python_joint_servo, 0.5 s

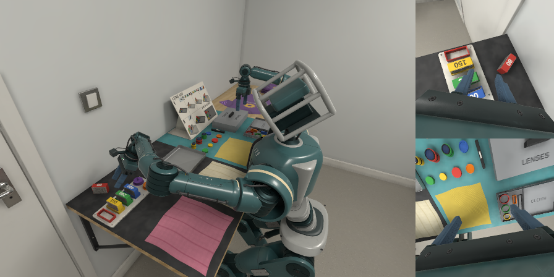R joints -3 119 20 97 121 -100 16, 363 -432 238, 0 0 -100, 0 -100 0, 110. L joints 106 30 -111 71 70 -87 100, 634 310 94, 32 51 -80, 85 -52 1, 48. Torso joints 251. Base. Camera -15 723 716, 40 -76 -51, -88 -48 2
right.servo_j([-0.050, 2.079, 0.342, 1.698, 2.120, -1.753, 0.280])
right.gripper.move(0.110)
left.servo_j([1.848, 0.530, -1.943, 1.247, 1.226, -1.517, 1.743])
left.gripper.move(0.048)
torso.move(0.251)
base.move(0.000, 0.000, 0.000)

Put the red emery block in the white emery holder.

right.servo_j([-0.051, 2.078, 0.341, 1.699, 2.119, -1.752, 0.281])
left.servo_j([1.830, 0.610, -1.924, 1.305, 1.145, -1.298, 1.453])
